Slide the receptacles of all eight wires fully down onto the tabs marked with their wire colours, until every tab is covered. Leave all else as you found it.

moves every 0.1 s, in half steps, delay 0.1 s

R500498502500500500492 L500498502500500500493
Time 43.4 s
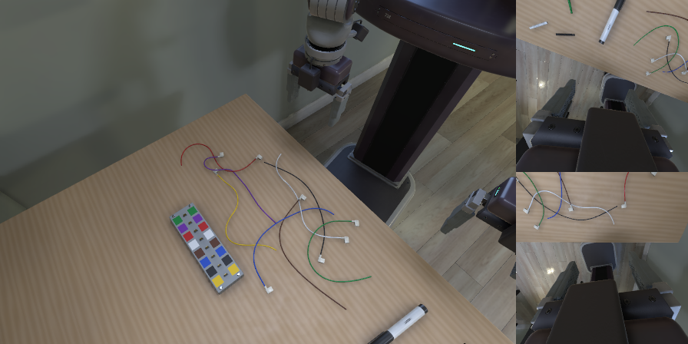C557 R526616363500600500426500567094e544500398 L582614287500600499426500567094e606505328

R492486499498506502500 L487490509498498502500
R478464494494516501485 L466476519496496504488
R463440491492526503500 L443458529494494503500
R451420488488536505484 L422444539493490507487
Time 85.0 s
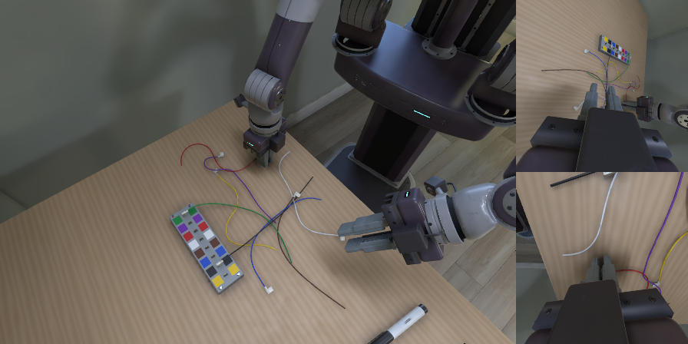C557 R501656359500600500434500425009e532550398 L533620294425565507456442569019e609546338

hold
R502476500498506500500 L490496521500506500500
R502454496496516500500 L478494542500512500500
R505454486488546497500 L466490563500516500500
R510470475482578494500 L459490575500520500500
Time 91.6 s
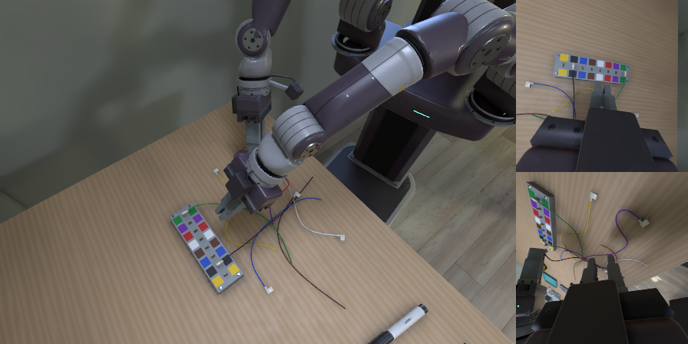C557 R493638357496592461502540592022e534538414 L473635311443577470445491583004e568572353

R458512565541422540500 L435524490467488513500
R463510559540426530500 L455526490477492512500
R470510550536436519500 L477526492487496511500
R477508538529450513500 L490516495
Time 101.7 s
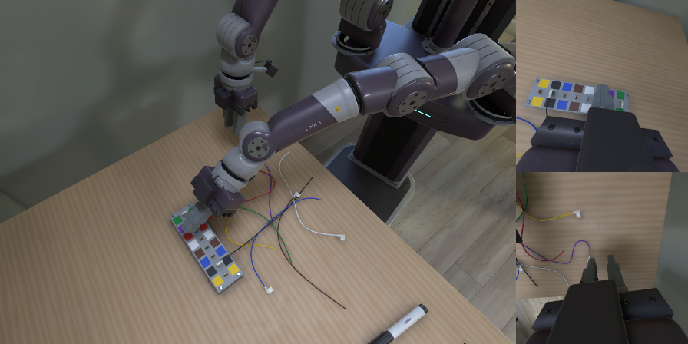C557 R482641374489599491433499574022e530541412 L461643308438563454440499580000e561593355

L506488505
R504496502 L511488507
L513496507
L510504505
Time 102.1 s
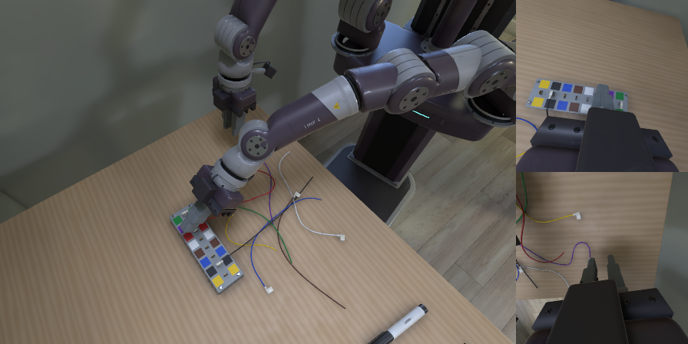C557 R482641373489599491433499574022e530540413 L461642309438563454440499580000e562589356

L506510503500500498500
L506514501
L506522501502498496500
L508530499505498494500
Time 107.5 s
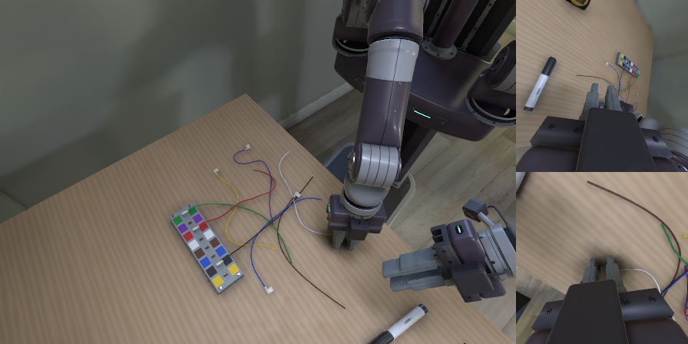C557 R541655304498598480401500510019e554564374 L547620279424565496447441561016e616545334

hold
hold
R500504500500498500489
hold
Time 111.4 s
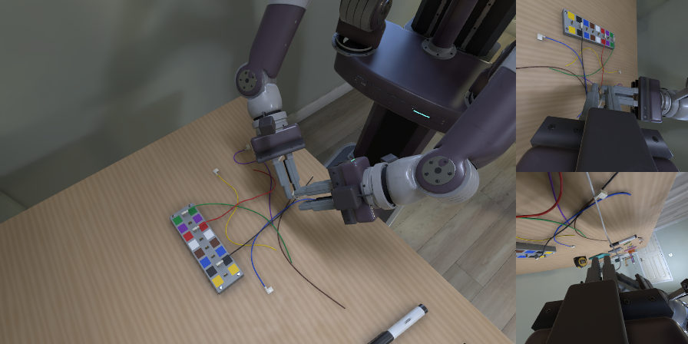C557 R515631320531558425595487529009e530549401 L517622314427565521470442575020e600547343

L489508509502498498500
L487510509
L490510505500500500500
L492508503
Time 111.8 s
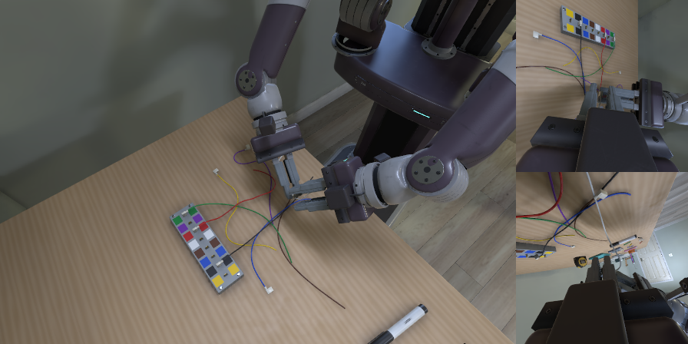C557 R515631321531558425595487529009e530549401 L514625316427565521469441575021e598549343

L496504504
hold
hold
L500498500
L500498500500500500479
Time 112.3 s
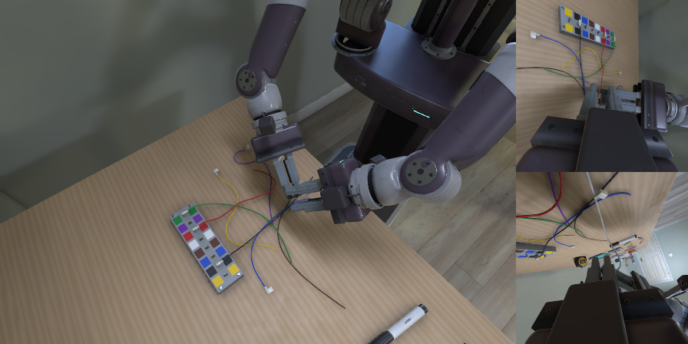C557 R515631321531558425595487529009e530549401 L513626316427565521469441575021e598550343

hold
hold
hold
hold
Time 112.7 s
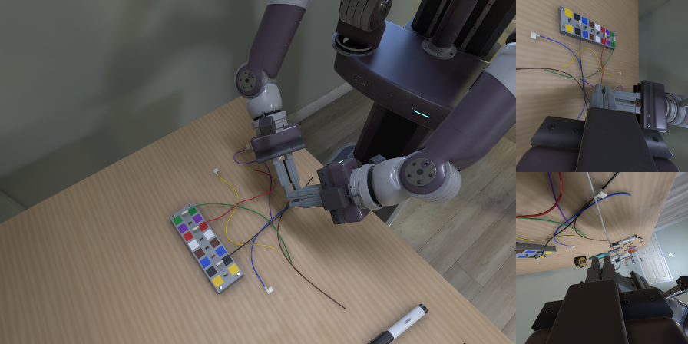C557 R515631321531558425595487529009e530549401 L513625316427565521469441575004e598550343

hold
R500498500500500500510
hold
R502500502
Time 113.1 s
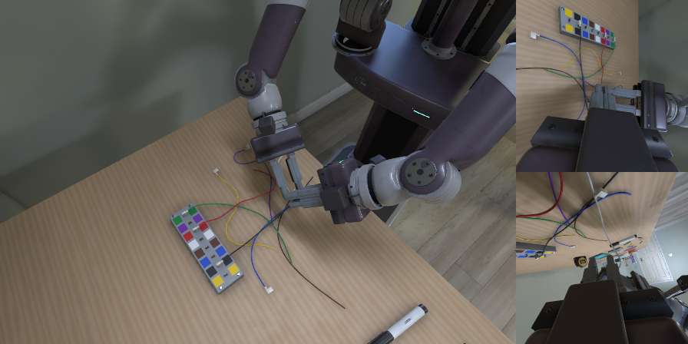C557 R515631320531558425595487529019e530549401 L513626316427565521469441575004e598550343

hold
R497498514500502502500 L502498502
R487496537502502504500
R472500562509504511500 L488502499494498497500
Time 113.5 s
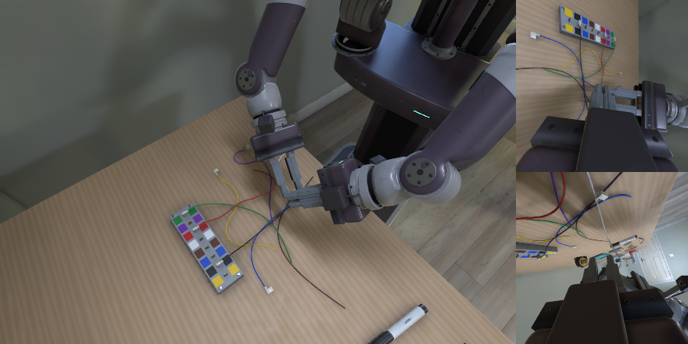C557 R514631324529559425595488528019e530548403 L513626316427565521469441575004e598550343

R457508581520510520500 L464508495486494495500
R444514591532514529500 L443514489479490488500
R437518599541514532500 L429518486475488484500
R435520601546512530503 L423518485474488482500
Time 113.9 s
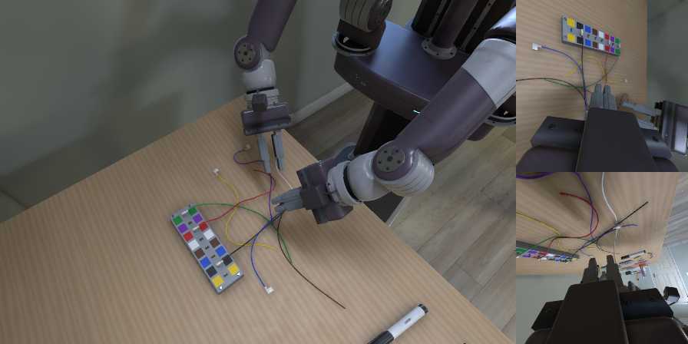C557 R502634343511577437598501518019e532540412 L502629313432573509460454580004e590553344

R435520599548510528500 L421518483472488481500
R435520599548506524500 L419518483467486485500
R435518597546504522500 L415518483465486491500
R440516591545502518500 L413518482462486497500
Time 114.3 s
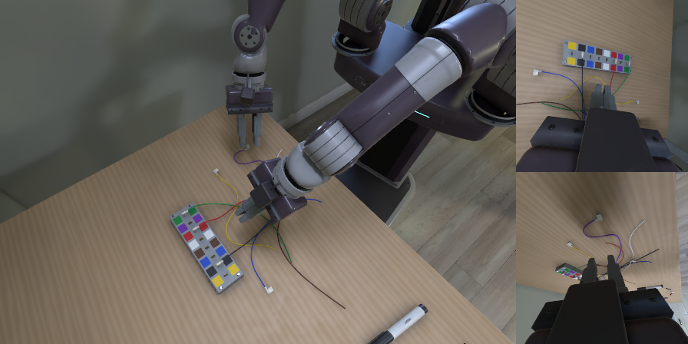C557 R488638363493593465598513516022e532537415 L485633310442580486449477583004e576563348

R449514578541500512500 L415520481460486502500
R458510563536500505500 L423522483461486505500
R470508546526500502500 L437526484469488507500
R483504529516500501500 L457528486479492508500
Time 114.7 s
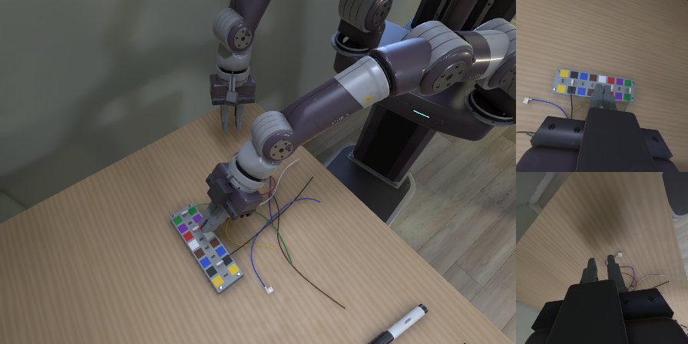C557 R479641377489599488597513519022e528539414 L468639306444573462441497581004e564581352

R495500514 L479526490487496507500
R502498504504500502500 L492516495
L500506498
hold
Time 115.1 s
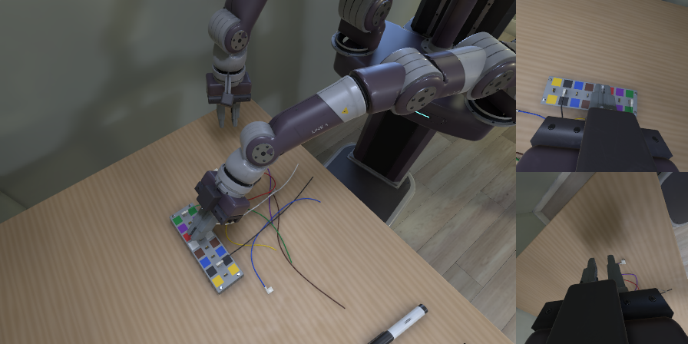C557 R478641378488599492597513520022e528539414 L465643305443569457440500580004e562589353

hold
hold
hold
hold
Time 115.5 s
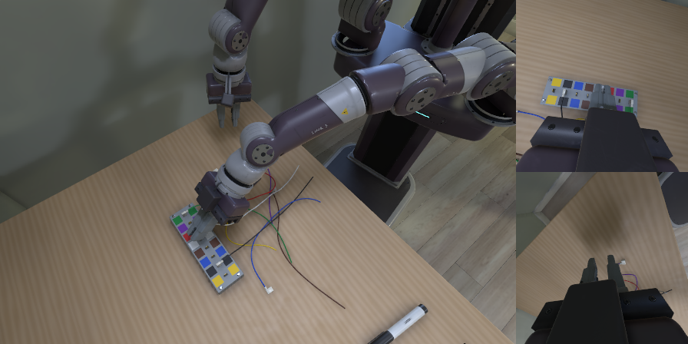C557 R478641378488599492597513520022e528539414 L465643305443569457440500580004e562589353

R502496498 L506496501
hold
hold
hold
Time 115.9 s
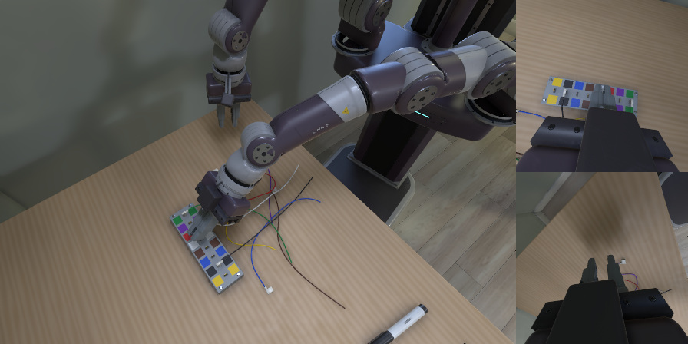C557 R478641378488599492597513520022e528539414 L465643305443569457440500580004e562588353

L504498498498500502500
L504498498493498509500
R504498500 L506496499489498515500
L506496503488500517500
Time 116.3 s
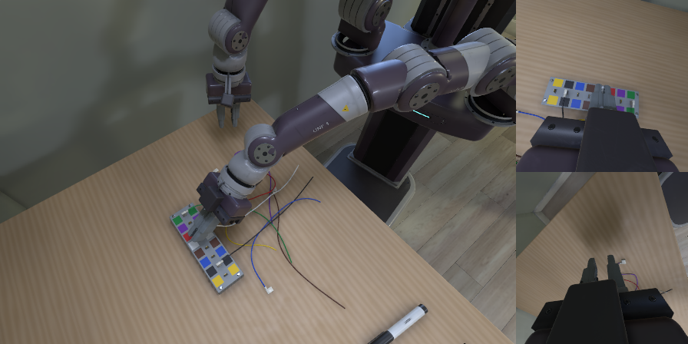C557 R478641378488599492597513520022e528539414 L465643304439564453439500579004e563586354

L504498502491502513500
L504498502495500508500
hold
L504498500
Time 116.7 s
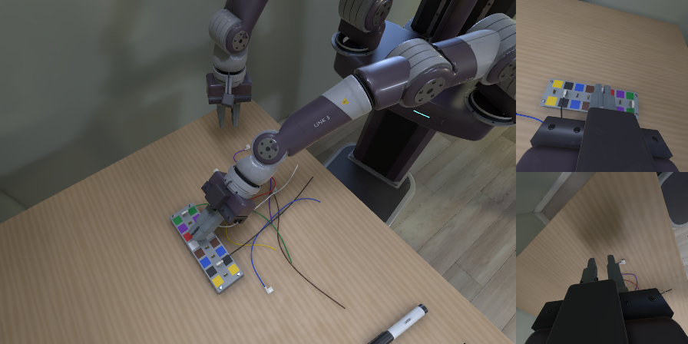C557 R478641378488599492597513520022e528539414 L465642305435558451439500580004e565586355

hold
hold
L504502500498500500500
L504504500
L504506500
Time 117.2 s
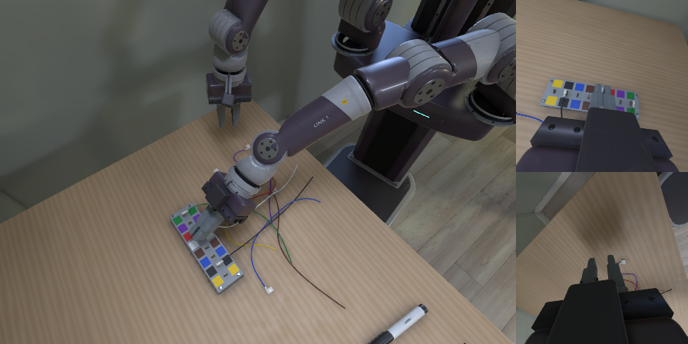C557 R478641378488599492597513520022e528539414 L466643305435558450439500580004e565587355

L502506500
L500504500
L500506498
L504508498
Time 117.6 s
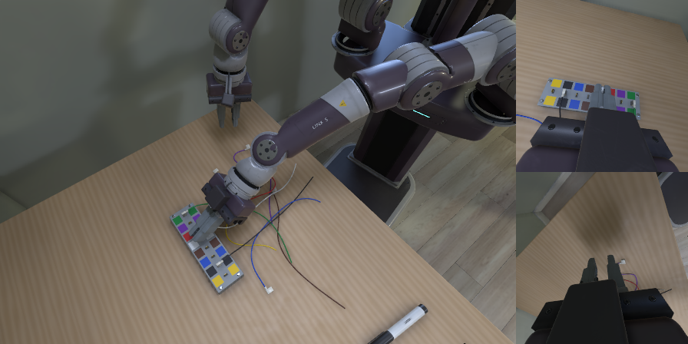C557 R478641378488599492597513520022e528539414 L465644305435557450439500580004e564588355

L506512499502500498500
L508516501
L508522501502500496500
hold
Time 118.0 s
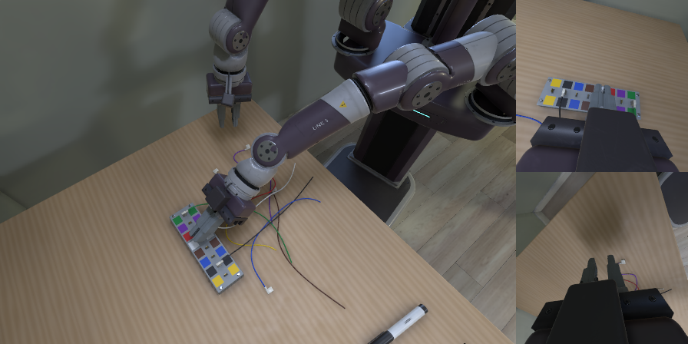C557 R478641378488599492597513520022e528539414 L465644305435557451440500580004e564588355

hold
hold
L510528501
L512536501503500494500
L514542501503500492500
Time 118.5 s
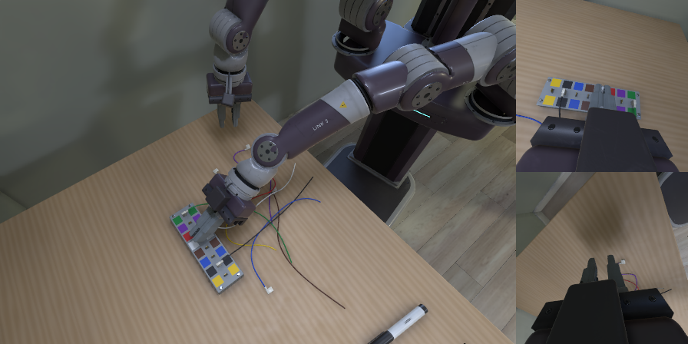C557 R478641378488599492597513520022e528540414 L465645305434557451440500580004e564589355

L514548501505498490500
L514548501
hold
L512544499505500492500
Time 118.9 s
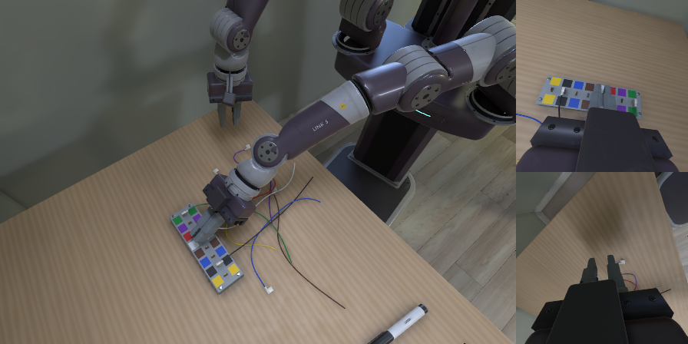C557 R479641378488599491597513520022e528540414 L466646305435557450440500580004e564589355

hold
L512542499
hold
hold
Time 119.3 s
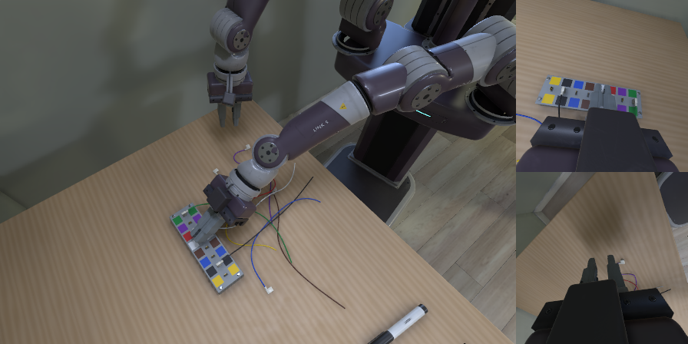C557 R479641378488599491597513520022e528540414 L466646305435557451440500580004e564589354

L514544499
L514548499
L514550501505498490500
L516552501
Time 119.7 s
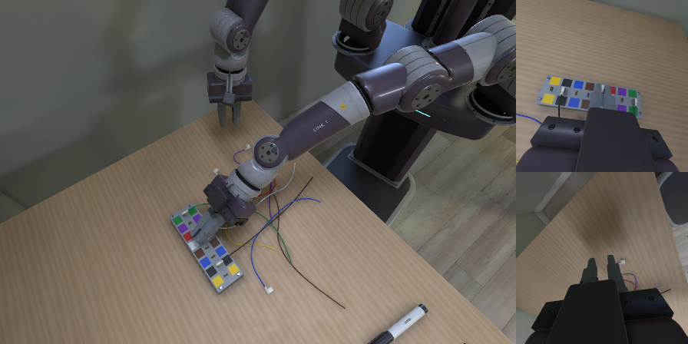C557 R479641378488599491597513520022e528540414 L466646305435557450439500580004e564590354

hold
hold
hold
Re500500502 L510526501503500494500e496494498
L506504501500500498500
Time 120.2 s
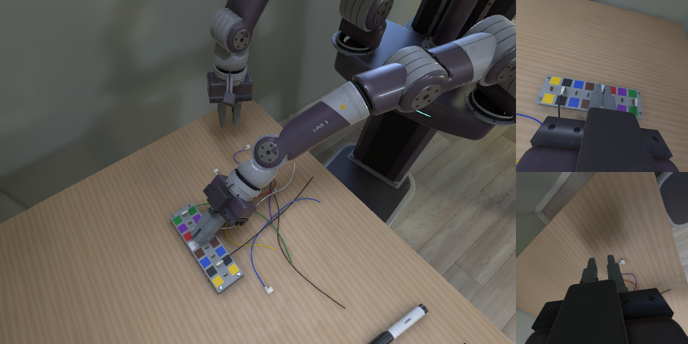C557 R479641378488599491597513520022e528540414 L466646305434557450440500580004e564589355

L504500500
hold
hold
L504498500
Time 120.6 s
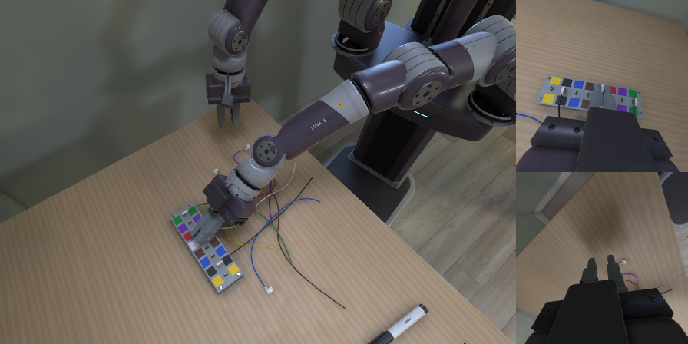C557 R478641378488599492597513520022e528539414 L466646305435557450440500580004e564588355

L504498500500500500510
L504498500500500500507
L504496500
L504484500
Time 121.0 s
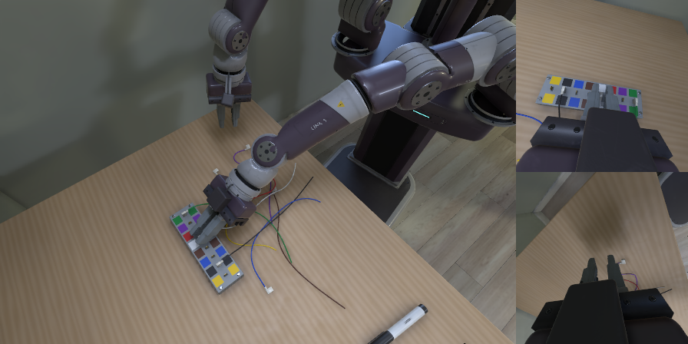C557 R478641378488599492597513520022e528539414 L466646305435558450440500580011e564587355

L504472498500500502500
L504478498
L504492500
hold
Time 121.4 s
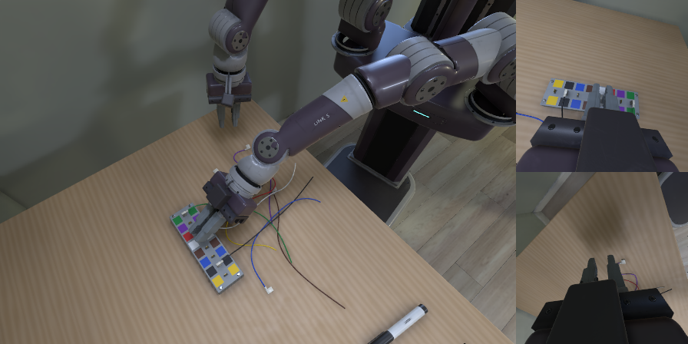C557 R478641378488599492597513520022e528539414 L466642305435557450440500580011e565585355

hold
L502498500498500500489
hold
hold
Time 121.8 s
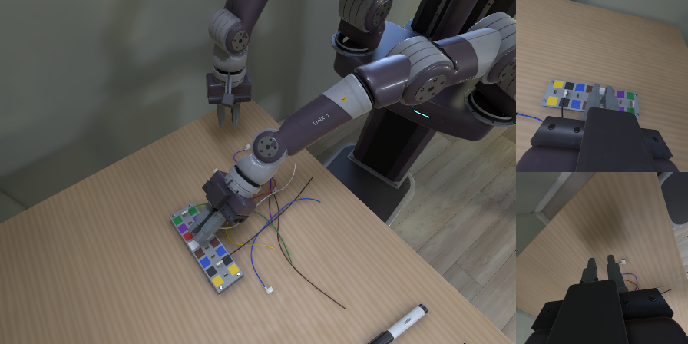C557 R478641378488599492597513520022e528539414 L466642305435557450440501580000e565585355

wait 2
L504504500
L504508500502500500500
L506514501502500498500
L508520501
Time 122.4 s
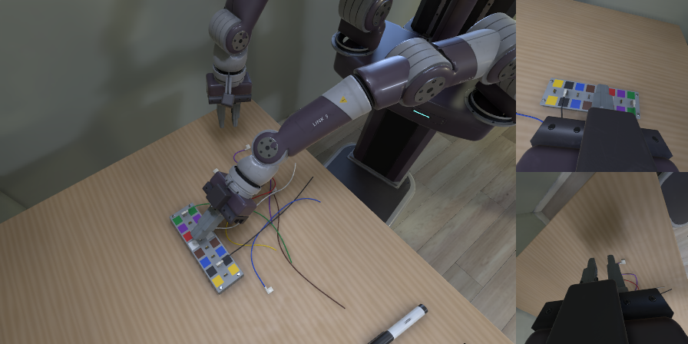C557 R478641378488599492597513520022e528539414 L466643305435557450440500580000e565586355

L512530503502500496500
L514540503505500492500
L516550501
L516556501505498490500
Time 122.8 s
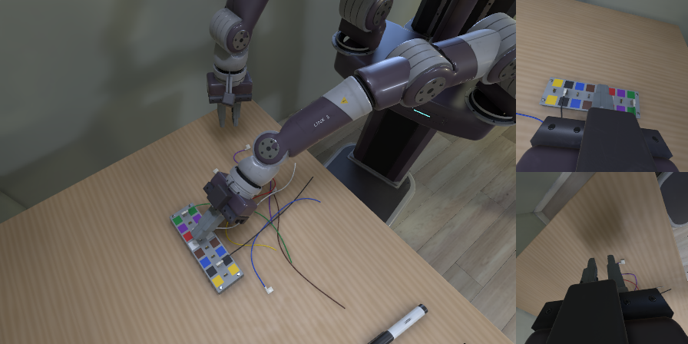C557 R479641378488599491597513520022e528540414 L466643305434557451440500580000e565586354

L516558501
hold
hold
L512546501505500490500
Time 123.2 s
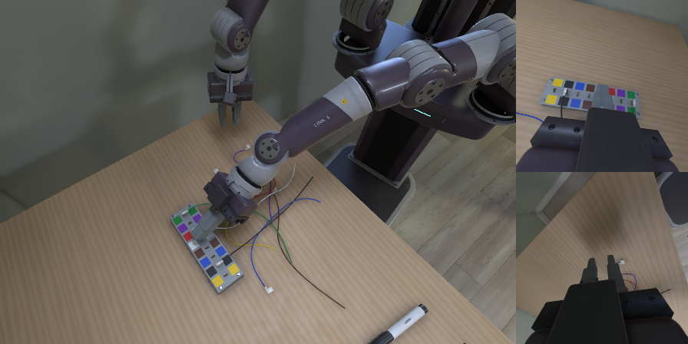C557 R479641379488599491597513520022e528540414 L466643305434556450439500580000e565587355

L508532499505500492500
L504522498503500494500
L504516498
L504520500
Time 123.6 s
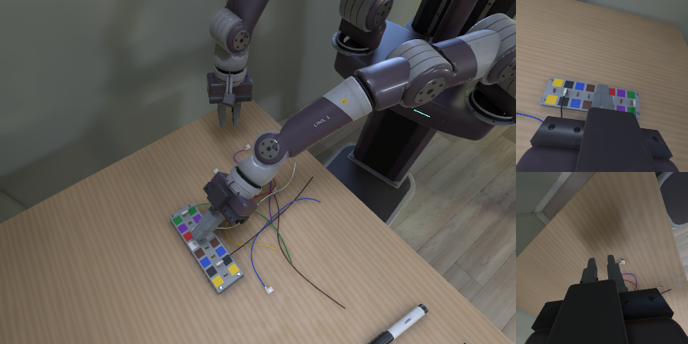C557 R479641378488599492597513520022e528540414 L466643305434557450440500580000e565586355

L506526501
L510534501503500494500
L512540501505500492500
L510546499
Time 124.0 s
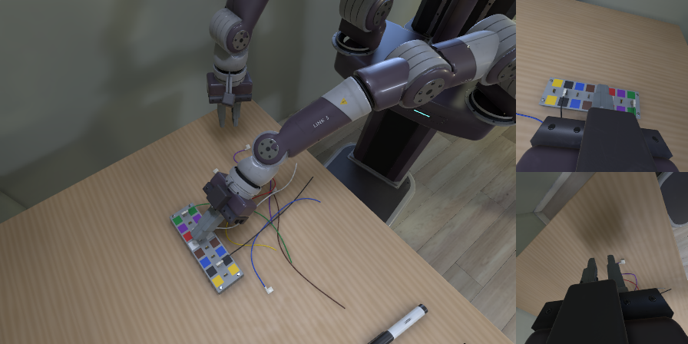C557 R479641378488599491597513520022e528540414 L466644305435557451440500580000e564587354

L512550499505500492500
L512550501
L512548501505498490500
hold
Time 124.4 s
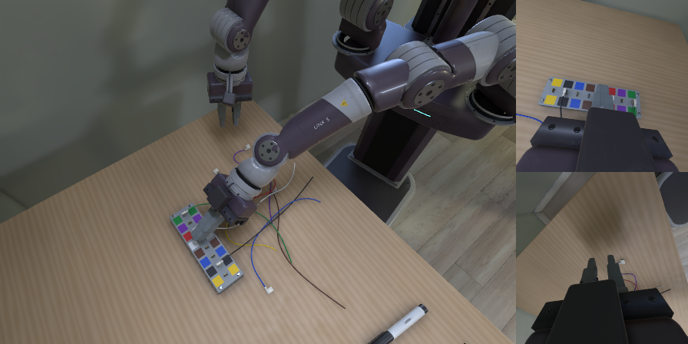C557 R479641378488599491597513520022e528540414 L466644305434557451440500580000e564587354

hold
L510534501503500494500
L506522499500500496500
L504514500500500498500
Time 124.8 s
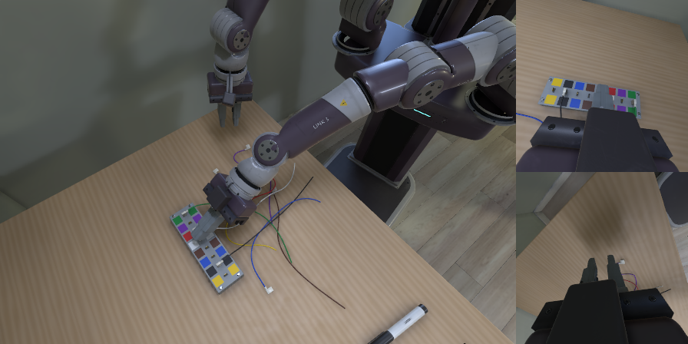C557 R479641378488599492597513520022e528540414 L466644305434557450440500580000e565587355

L502508500
L502500500503500494500
L506490501505500490500
L514474505507500485500
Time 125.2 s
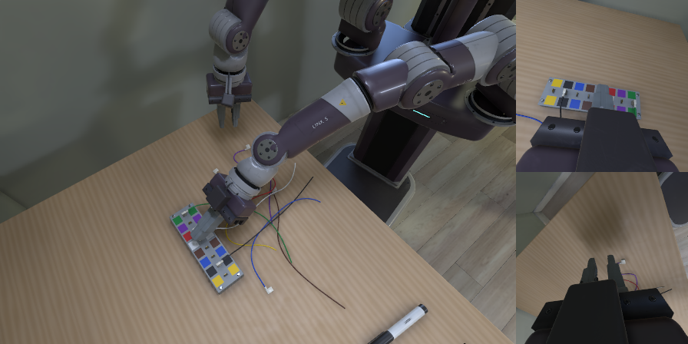C557 R478641378488599492597513520022e528540414 L465644304436559450440501580000e564585354

R506498501500500498500 L525462512515496485500
R519508494505496494500 L545466512539478495500
R532518483507490493500 L564476504562458507510
R542526476509486489500 L574482499575444517507
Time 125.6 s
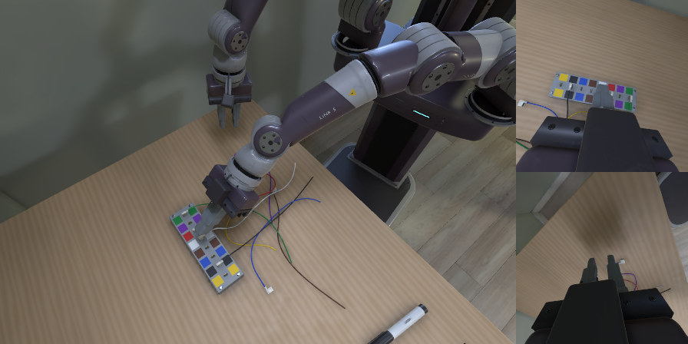C557 R480643377491599494597510522022e528541412 L472638306444571457431489572000e567573353

R544528476509486487500 L579484497578434523500
R538524481509488491500 L579484497578428523504
R527516486507492495500 L579484497576426523505
R515508493502496496500 L579484497576424521500
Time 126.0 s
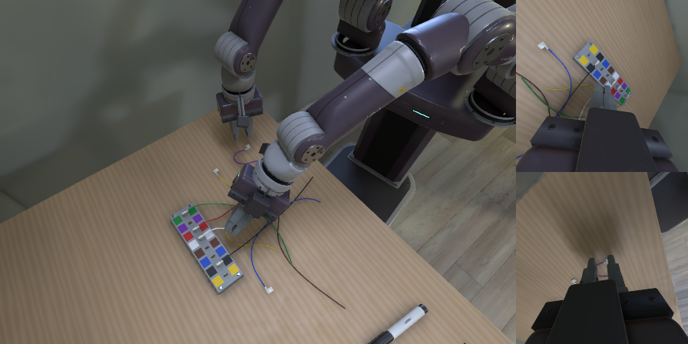C557 R489649372499600500595500532022e527544406 L490635305447582477416447506008e577560348

L579484497577424519500
L578484499575424517500
L579484497575422517503
L579484497575422515500
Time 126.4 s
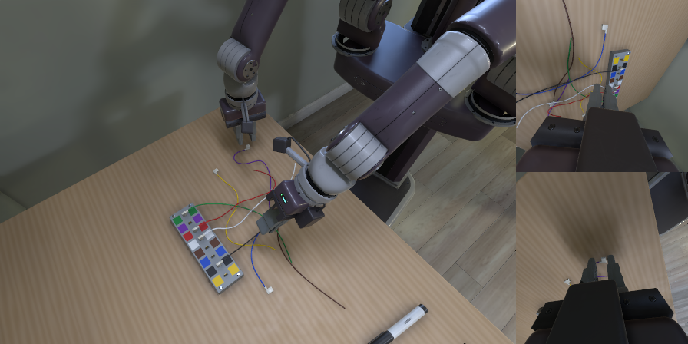C557 R489649372501600500595499532022e527545406 L506631304444582492441453434011e588551344

L581484497575422515500
R502498500 L579484497575424517500
L581486497577424519504
L581486495579426515500
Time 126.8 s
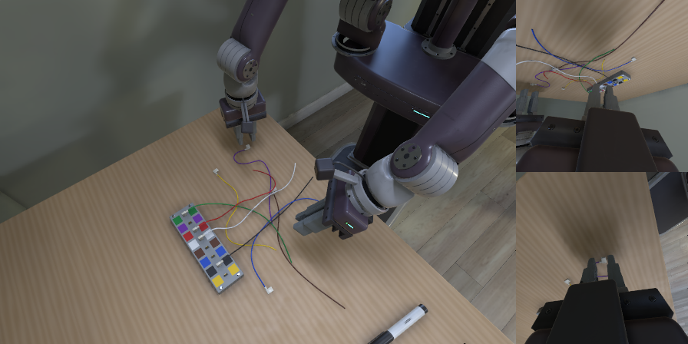C557 R489649372501600500595499532022e527545406 L520629304436577501487491401015e600544342

L577486497580432509500
L564488498572442502500
L552490499562454497500
L538492499549466496500
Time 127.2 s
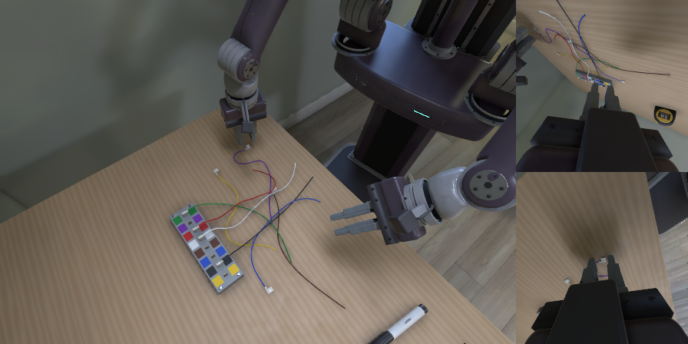C557 R489649372501600500595499532022e527545406 L535626303429570509531543415015e608541340

L528496500532478497503
L516498501516488497500
L506498503506496499500
hold
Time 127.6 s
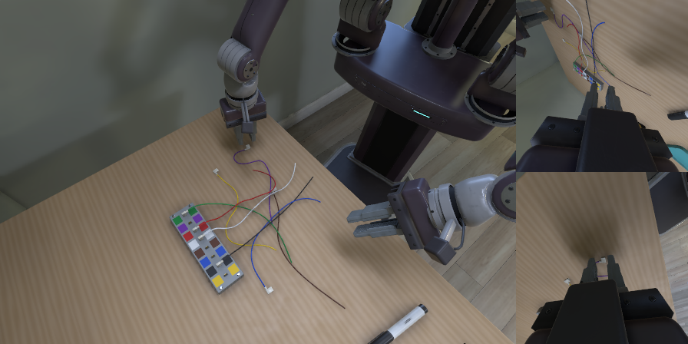C557 R489649372500600500595499532022e527545406 L540625302428569513543558431018e610541339

hold
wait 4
R500500502 L500500502
hold
hold
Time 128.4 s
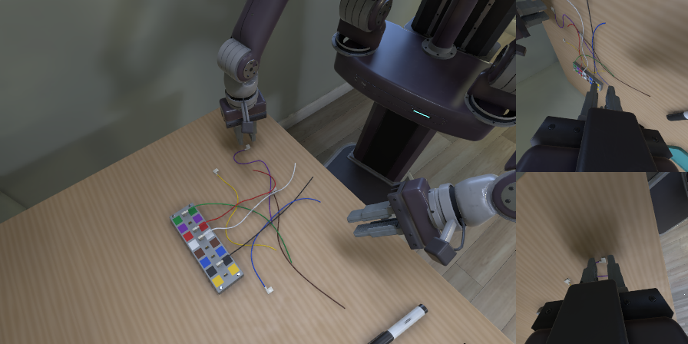C557 R489649372500600500595499532022e527545406 L540625303428569513543558431018e610541339

hold
R502504504
R501512506500498500500
R501520508
R501524510498496502500
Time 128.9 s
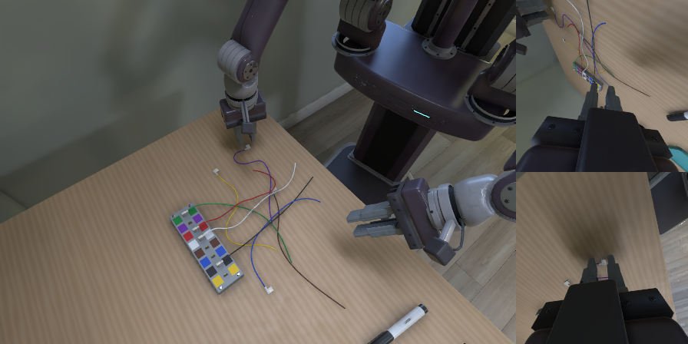C557 R489651372501600500594499533022e526546405 L540625303428569513543558431018e610541339

R501520510
R499514508
R499510506
R500506504
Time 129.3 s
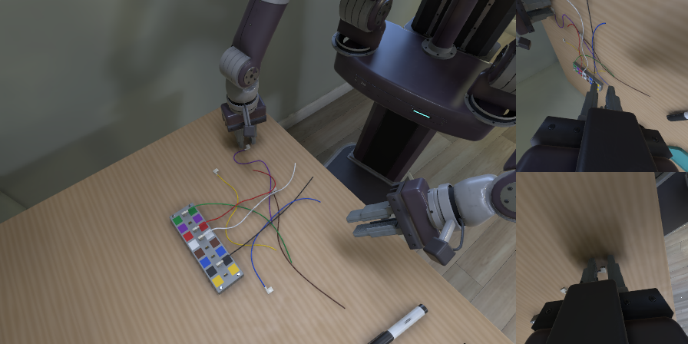C557 R489655374500600500594500535022e524547405 L540625303428569513543558431018e610541339

hold
R500500502500500500486
hold
hold
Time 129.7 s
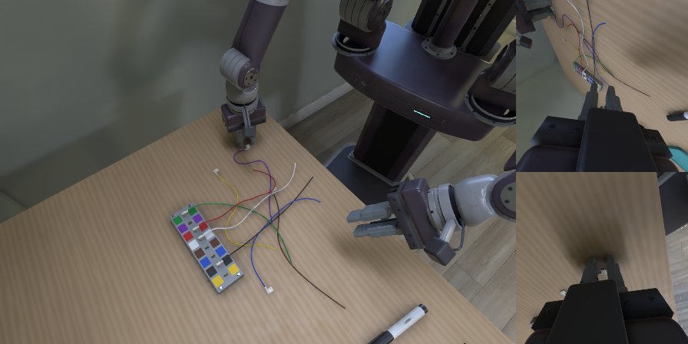C557 R489656374500600500594500535009e524547405 L540625303428569513543558431018e610541339

hold
hold
hold
R504478498498498500500 L490498521500506500500
R507456489494490501500 L476496542500512500500
